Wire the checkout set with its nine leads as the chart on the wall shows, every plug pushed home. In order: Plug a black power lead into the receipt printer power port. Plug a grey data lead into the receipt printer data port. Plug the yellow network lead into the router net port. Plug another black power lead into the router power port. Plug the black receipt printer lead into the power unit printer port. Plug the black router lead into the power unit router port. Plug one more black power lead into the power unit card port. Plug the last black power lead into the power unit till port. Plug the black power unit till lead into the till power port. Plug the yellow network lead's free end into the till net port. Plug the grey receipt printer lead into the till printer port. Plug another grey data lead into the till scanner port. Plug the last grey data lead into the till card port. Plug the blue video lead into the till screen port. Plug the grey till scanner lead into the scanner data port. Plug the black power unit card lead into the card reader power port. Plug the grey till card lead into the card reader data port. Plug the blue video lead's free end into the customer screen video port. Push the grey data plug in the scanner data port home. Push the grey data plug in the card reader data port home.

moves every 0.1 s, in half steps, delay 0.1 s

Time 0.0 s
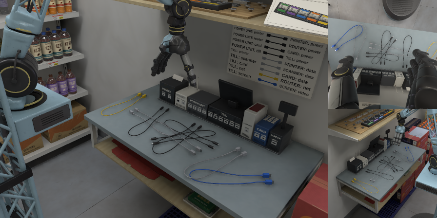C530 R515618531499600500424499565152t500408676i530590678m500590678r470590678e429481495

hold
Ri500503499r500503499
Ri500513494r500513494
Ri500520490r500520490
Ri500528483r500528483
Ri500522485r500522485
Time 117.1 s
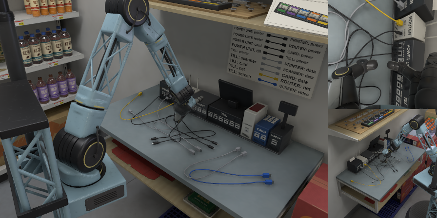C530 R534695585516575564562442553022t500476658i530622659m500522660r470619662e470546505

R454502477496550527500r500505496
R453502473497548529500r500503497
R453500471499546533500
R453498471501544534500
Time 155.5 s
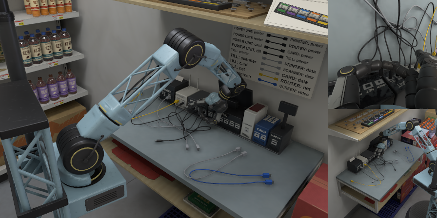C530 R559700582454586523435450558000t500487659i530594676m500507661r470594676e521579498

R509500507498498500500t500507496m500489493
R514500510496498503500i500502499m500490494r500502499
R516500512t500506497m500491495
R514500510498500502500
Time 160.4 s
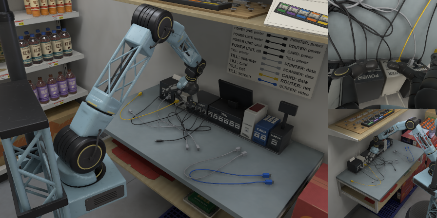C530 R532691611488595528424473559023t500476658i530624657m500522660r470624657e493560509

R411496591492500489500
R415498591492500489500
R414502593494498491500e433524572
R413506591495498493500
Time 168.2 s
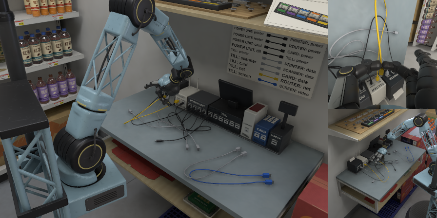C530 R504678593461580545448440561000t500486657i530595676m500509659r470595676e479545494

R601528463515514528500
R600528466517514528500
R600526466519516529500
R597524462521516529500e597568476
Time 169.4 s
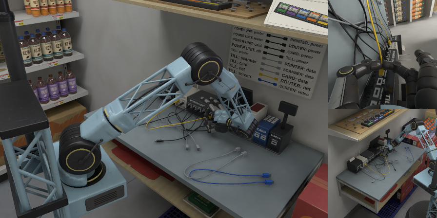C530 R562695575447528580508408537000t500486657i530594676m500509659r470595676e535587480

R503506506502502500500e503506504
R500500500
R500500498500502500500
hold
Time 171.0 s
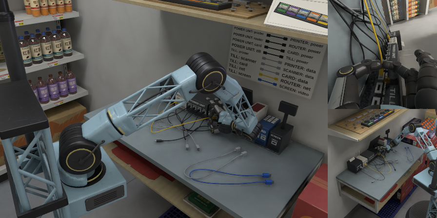C530 R568698581446524581513407536000t500486657i530594676m500509659r470595676e539596483

R502500502
hold
hold
R503500504
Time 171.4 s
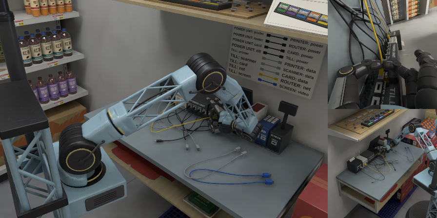C530 R568698581446524581513407536000t500486657i530594676m500508659r470595676e539596483

R505500505
R507502507498498500500
R507504507496496501500
R507506507494494501500
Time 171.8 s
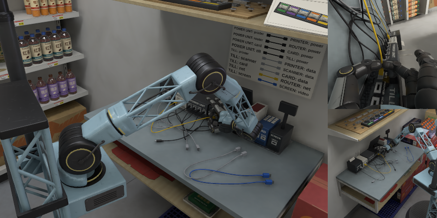C530 R568697581446524581513408536000t500486657i530594676m500508659r470595676e539597484

R507508507494494501500
R505506507494500499500
R505504507495512495500
R503500508496520490500
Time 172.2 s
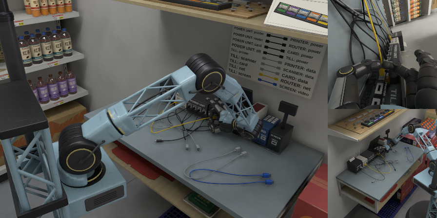C530 R568699582444527578512409540000t500486657i530594676m500508659r470595676e538597486

R505500507496524488500
R509502505496518490500
R512502500499504496500
R516502499501488504500
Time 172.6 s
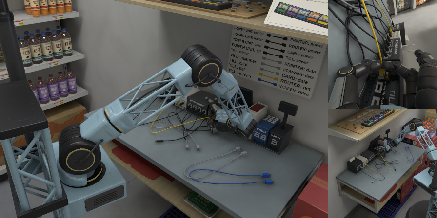C530 R568698582458532585512409541000t500486657i530594676m500508659r470595676e535589483

R516502501502478510500
R516504501502480510500t500509495m500486492
R512504502501492504500t500507497i500503499m500489495r500502499
R507502505499506496500t500505498i500507497m500493497r500506497
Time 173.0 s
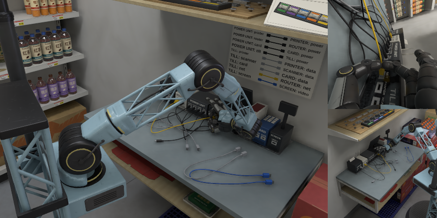C530 R568698582447529579512410541000t500486657i530594676m500508659r470595676e538595485

R505502507499514494500t500503499i500510495m500496498r500510495
R505502507i500512493r500513493
R507502507500494502500i500511493r500512493
R509502507501486504500i500509494r500509494
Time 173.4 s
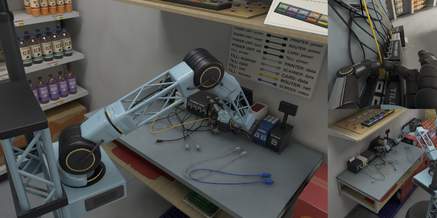C530 R568699582452530582513409541000t500485658i530604672m500508659r470604672e537592483

hold
Ri500504497r500504498
hold
hold
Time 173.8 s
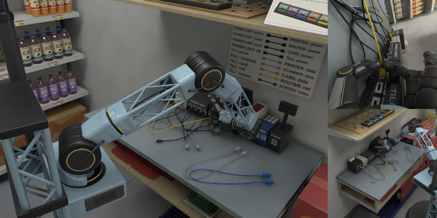C530 R568699582447529579512410541000t500485658i530613666m500508659r470614666e538595485

Ri500501499r500502498
Rr500504497
R509502507499498494500
R511502508499494484500r500500499
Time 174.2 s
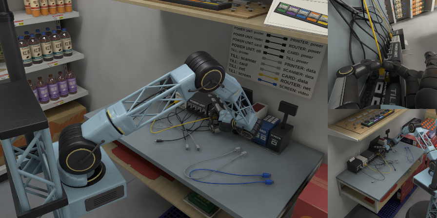C530 R568699582447529579512410541000t500485658i530614665m500508659r470617664e538595485

R511504508498492476500r500500499
R511504506496492474500r500500499
R513502504496494474500r500498501
R513500504496494474500
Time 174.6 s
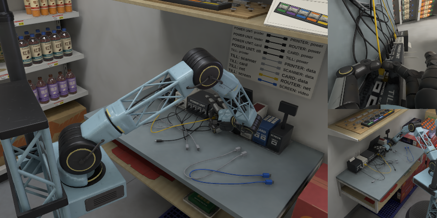C530 R568700582448538577497410543000t500484658i530615664m500508659r470618662e536592486

R513500506496492474500r500498502
R511500506496492474500
R513500506496492474500
R513498506496492474500t500506497i500499502m500495498r500497502
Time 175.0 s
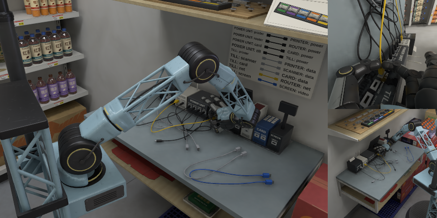C530 R569701581452548573480413544001t500484659i530615664m500508659r470616664e532587487

R511498506496492474500t500507496i500497502m500494497r500496503
R509498509496492474500
R509498509496492472500t500508496i500498501m500492497r500496503
R511498508496492474500t500508495i500497502m500492496r500496502
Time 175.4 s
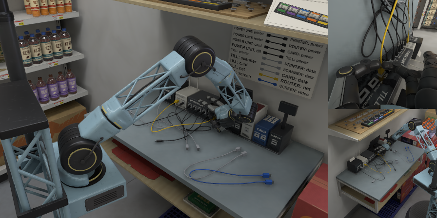C530 R569702581458559569461420545001t500484659i530611667m500508658r470612667e527581489

R510496511499494484500
R510496511503498495500t500509495i500495503m500491496r500497502
R510496511509498505500t500510495i500496503m500490496r500497502
R510496511514498510500
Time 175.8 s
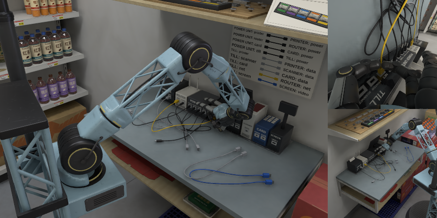C530 R570702581461562568454423544001t500484659i530609669m500507658r470608669e526579489

R510498511516498514500t500511494i500496502m500489494r500496502
R510496511516498512500
R508496511511498508500i500497502m500488493r500496502
Rt500511493i500497502m500487492r500497502
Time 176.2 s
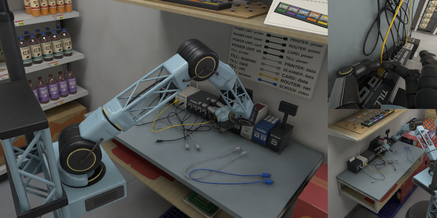C530 R570702581456551574461415536000t500484659i530604672m500507659r470604671e532585485

R506496509499500496500t500512493i500496502r500496502
R506498509495500493500
R508496509i500496502m500485491r500496502
hold
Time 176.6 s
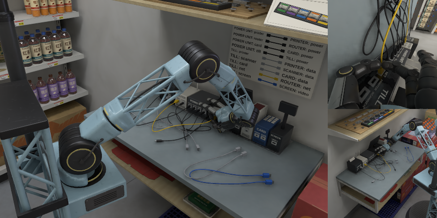C530 R570701582456551574461415536000t500484659i530600674m500507659r470600673e532585485

Rt500513493i500496502m500484491r500496502
hold
hold
R503496508497498494500t500509494i500504498m500489493r500504498
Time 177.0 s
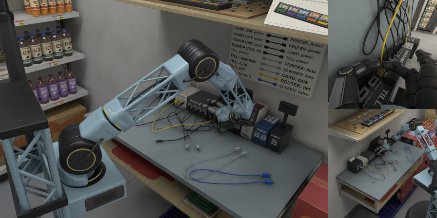C530 R570702582456552573461416537000t500485659i530596676m500507659r470596675e532585485

R501496504491500491500t500500498i500516491m500502498r500515492
R498494502484500486500t500492501i500521487m500513501r500522487
R496494501477502481500t500491501m500515502r500520487
R496494499472502480500t500491500i500514489m500514502r500515489
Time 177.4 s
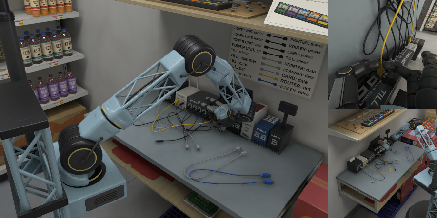C530 R570701582460561569456422544009t500481659i530612667m500513659r470613666e528581487

R497494494472504478500t500493500i500510492m500506501r500509493
R500488490472504480500t500498499
R500478488475504482500
R501470482479502485500t500501499
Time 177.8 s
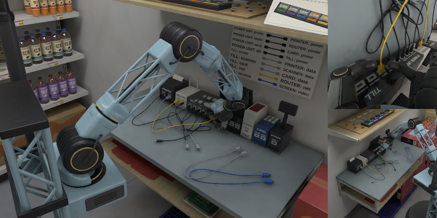C530 R570700580472578557448438559025t500474658i530624658m500523660r470624658e517572494

R500460476484502488500t500501500
R485456482487496492500e451462510
R461460496489488496500e453466512
R434478517491480495500e456474517
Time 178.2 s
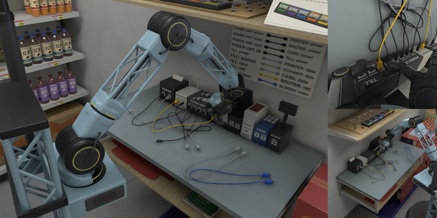C530 R566691576477586547442450564024t500475658i530624657m500523660r470624658e504561496

R416496532491474493500
R405506542489472494500
R404508544489470494500
R405506542489468492500
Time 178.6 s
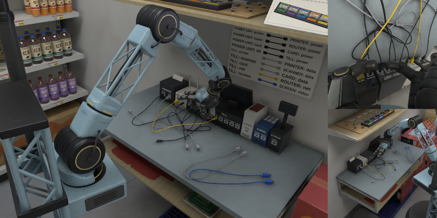C530 R550691582474589537429456555024t500475658i530624657m500523660r470624658e497558501

R407504537488468490500
R407502537488466490500e445490537
R407500537490466489500
R407502537492464487500
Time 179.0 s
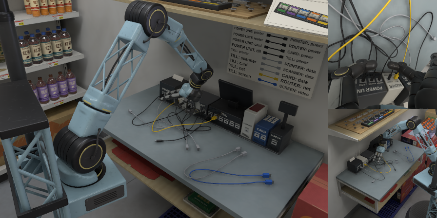C530 R530692590474594523414466539024t500475658i530624657m500523660r470624658e487556508

R409502537494464485500
R411504537495464485500
R411506537498464486500
R410510535500462486500e451494524
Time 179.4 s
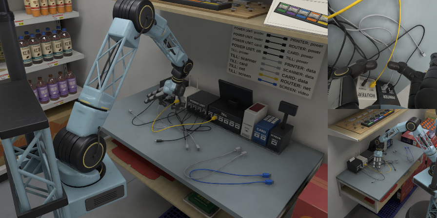C530 R510693598479597513404477515024t500475658i530624657m500523660r470624658e477554513

R411510537502462486500e449496522
R409510537504464487500e454496517
R411510537506464487500
R413508536506464487500
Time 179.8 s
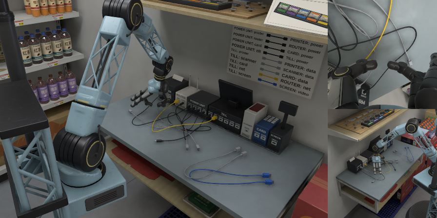C530 R491696606486598510402487487024t500475658i530624657m500523660r470624658e466553518

R409508537506464489500
R409506537509464492500
R409504537509466492500
R416506534507470495500e466504518
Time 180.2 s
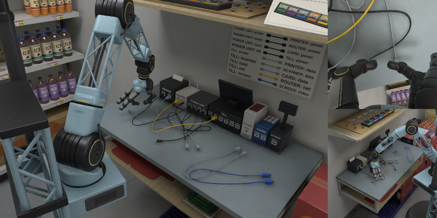C530 R472698614491599512408496461024t500475658i530624657m500523660r470624658e459553521

R426514530506474497500
R451522520504482497500
R473526510502490500500
R490518504
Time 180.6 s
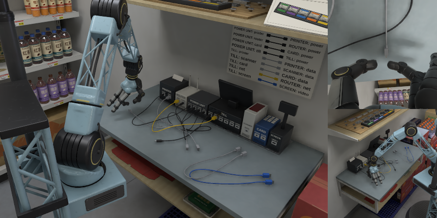C530 R459701619492599514416500446024t500475658i530624657m500523660r470624658e453554525

R498506500
R500500498502500500500
hold
R502500500
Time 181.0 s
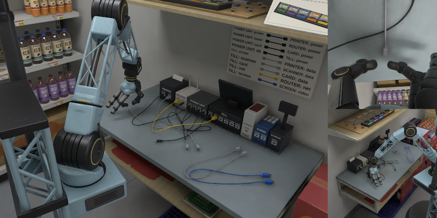C530 R458703620491599515417501445024t500475658i530624657m500523660r470624658e454556526

hold
hold
R504504489
R509512478500502500500
R513518468
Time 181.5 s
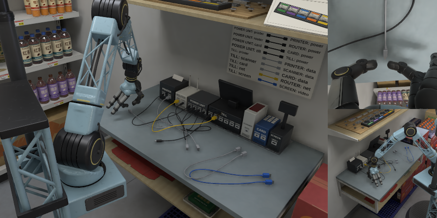C530 R458704618491599514416501445024t500475658i530624657m500523660r470624658e454555526

R517524465500504500500
R513530468500506502500
R508534476500508502500
R504530489500508500500
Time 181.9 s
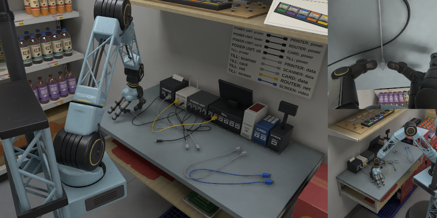C530 R461709611491598515414500448024t500475658i530624657m500523660r470624658e456555525

R500520498498506500500
R498510500500504500500
R500504500500502500500
Ri500499501
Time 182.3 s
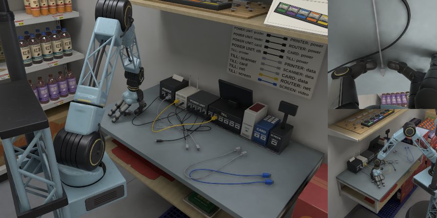C530 R461713611491598515413500452024t500475658i530625656m500523660r470624658e457557527

hold
Rt500501500i500500501m500498500
Rt500505500m500495500
hold
